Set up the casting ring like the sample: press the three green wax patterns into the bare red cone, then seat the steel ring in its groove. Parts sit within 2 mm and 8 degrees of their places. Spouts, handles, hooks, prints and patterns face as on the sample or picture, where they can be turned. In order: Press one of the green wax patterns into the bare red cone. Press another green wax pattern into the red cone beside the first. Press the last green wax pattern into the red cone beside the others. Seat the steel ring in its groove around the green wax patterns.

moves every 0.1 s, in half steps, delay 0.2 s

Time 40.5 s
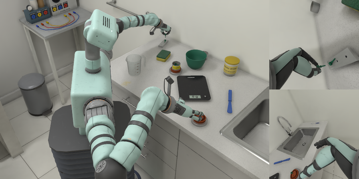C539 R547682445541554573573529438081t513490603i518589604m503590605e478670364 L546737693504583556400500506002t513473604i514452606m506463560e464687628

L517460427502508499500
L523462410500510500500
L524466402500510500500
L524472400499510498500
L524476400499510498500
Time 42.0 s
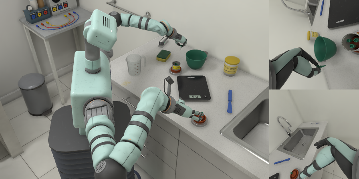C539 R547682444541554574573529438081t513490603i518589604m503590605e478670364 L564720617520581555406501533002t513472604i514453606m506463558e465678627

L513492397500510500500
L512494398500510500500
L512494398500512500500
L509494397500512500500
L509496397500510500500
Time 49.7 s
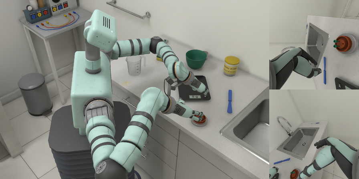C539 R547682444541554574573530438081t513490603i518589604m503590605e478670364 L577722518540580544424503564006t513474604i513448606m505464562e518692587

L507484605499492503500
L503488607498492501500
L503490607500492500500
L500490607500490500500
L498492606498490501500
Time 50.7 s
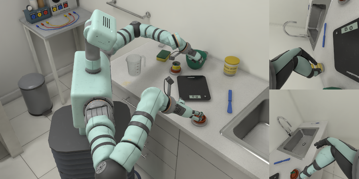C539 R547682444541554574573530438081t513490603i518589604m503590605e478670363 L578717577531582548415502552006t513474604i513448606m505464562e489686619

L485500604498490501500
L483502605501490502500
L481502605501492502500
L480504603498492501500e453476514
L477506602498492501500
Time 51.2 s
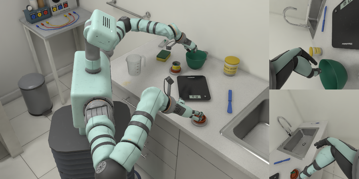C539 R547682444541554574573530438081t513490603i518589604m503590605e478670364 L574718606527583550411502545006t513474604i513448606m505464562e474682625

L474506601500492500500
L473508600500492500500
L471510601501492502500
L469512600501492502500
L468512598498492501500
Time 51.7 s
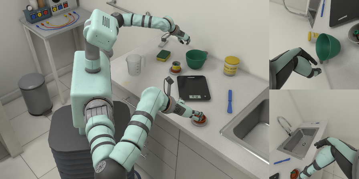C539 R547682444541554574573529438081t513490603i518589604m503590605e477669363 L568721634522583550408501539006t513474604i513448606m505464562e464677627

L467514597498492501500
L464516596500492500500
L463518594501492502500
L460520593501492502500
L459526592500492500500
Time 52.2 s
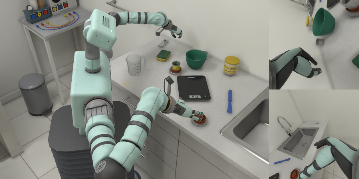C539 R547682444541554574573529438081t513490603i518589604m503590605e477669363 L558726662518584551405501532006t513474604i513448606m505464562e460678628

L460530589500492500500
L462536581501492502500
L466538572501494502500
L473540553501496502500
L482538532
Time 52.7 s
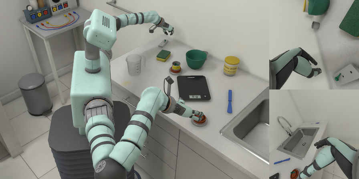C539 R547682444541554574573529438081t513490603i518589604m503590605e477669364 L548735686514585551403500525006t513474604i513448606m505464562e463688628

L489530516503498501500
L494520506
L497508499
hold
hold
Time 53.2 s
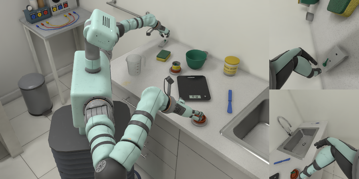C539 R547682444541554574573529438081t513490603i518589604m503590605e477669364 L544744693512585552403500523006t513474604i513448606m505464563e466694627

hold
hold
L500494496
hold
hold
L498496497
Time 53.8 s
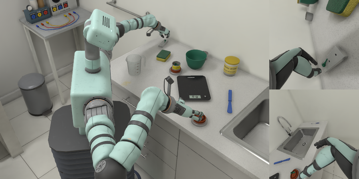C539 R547682444541554574573529438081t513490603i518589604m503590605e477669364 L544744693512585552403499523006t513474604i513448606m505464562e466694627

hold
hold
L498510497499500498500t500503500i500497499
L498524497
L499522498i500497500
L499512498
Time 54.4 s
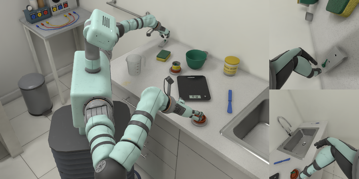C539 R547682444541554574573529438081t513490603i518589604m503590605e477669364 L544746692512585551403500523007t513475604i513447605m505464563e466696627

hold
hold
hold
L496498498t500495500i500505500
L497500499
L497500499i500506500
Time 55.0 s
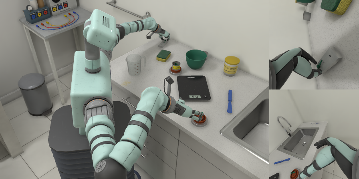C539 R547682444541554574573529438081t513490603i518589604m503590605e477669364 L544749692513585551403500523010t513477604i513445605m505464563e467697627

Lt500496500i501506500
Lt500496500i501506500
Lt499500500i501502499
Lt500497499i501505498m500500498
Lm500500497
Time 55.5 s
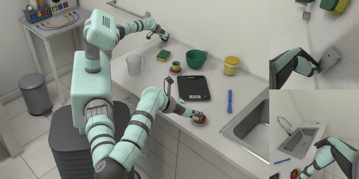C539 R547682444541554574573529438081t513490603i518589604m503590605e477669364 L544749692513585551403500523002t513472605i513451606m505464563e467697627

Lt501494499i500505499
Lm500500497
L499492498
L499488498m500500498
L499482498
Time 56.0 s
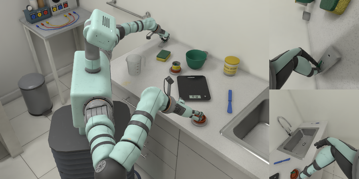C539 R547682444541554574573529438081t513490603i518589604m503590605e477669364 L544749692513585551403500523001t513472605i513452606m505464559e467697627

L496478498
L496476498
L498476497
L499474498
L499478498
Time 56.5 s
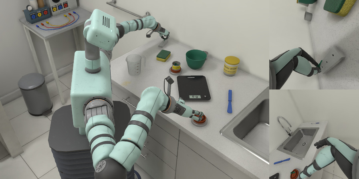C539 R547682444541554574573529438081t513490603i518589604m503590605e477669364 L544745692512585552403500523001t513471605i513452606m505463558e465694627

L499486498
hold
hold
hold
hold
